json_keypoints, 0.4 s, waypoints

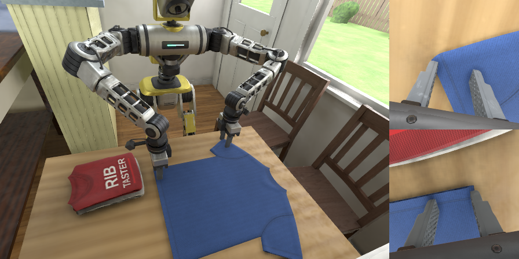R 504 -163 799, 0 0 -100, -100 0 0, 42. L 417 152 798, 0 0 -100, 100 0 0, 42. Base. Camera 972 -241 1395, -71 31 -64, 33 94 9
{"right": {"points": [503.8, -162.9, 919.5, 535.1, -163.1, 799.5, 473.1, -163.0, 799.4]}, "left": {"points": [417.2, 151.5, 918.2, 447.7, 151.7, 798.1, 385.7, 151.8, 798.3]}, "base": [0.0, 0.0, 0.000]}

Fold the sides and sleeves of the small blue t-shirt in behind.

{"right": {"points": [504.0, -162.8, 915.5, 535.5, -163.1, 795.6, 473.5, -163.2, 795.4]}, "left": {"points": [417.6, 152.2, 913.7, 448.4, 152.1, 793.7, 386.4, 152.2, 793.8]}, "base": [-0.3, 0.0, 0.000]}
